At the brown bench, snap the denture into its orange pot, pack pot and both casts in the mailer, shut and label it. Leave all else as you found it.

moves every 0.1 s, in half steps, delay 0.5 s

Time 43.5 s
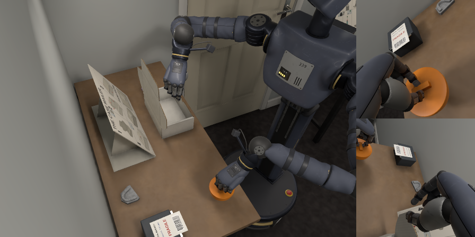C549 R499682441500600500475500403005t515532625i516561626m507543574r490540566l478539560e502668536 L541733377500600500586500550000t515463624i516442625m507456564r490459557l479459552e635688352

hold
hold
hold
hold
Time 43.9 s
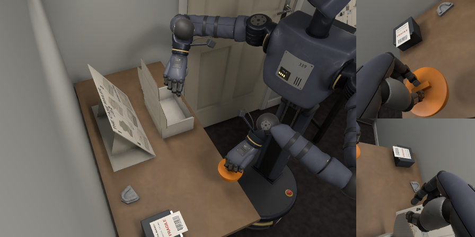C549 R499678441500600500475500403005t515532625i516561626m507543574r490540566l478539560e502665536 L549724390499600500581501559000t515463624i516442625m507455562r490458556l478459551e631688353

B501500494
B502500482
L500500502 B503500468
R497500504 B504500457
R497500506 B506500447
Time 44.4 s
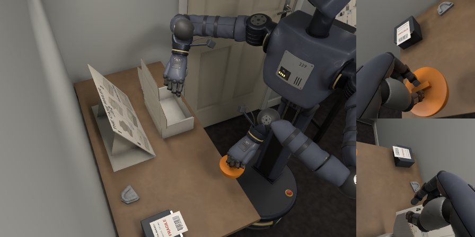C549 R499678441500600501475500403005t515532625i516561626m507543574r490540566l478539560e502665536 L550723392500600500580500560000t515463624i516442625m507455562r490458556l478459551e630687353

L498498504 B507500439
R500500502 B507500432
B508499428
B508499425
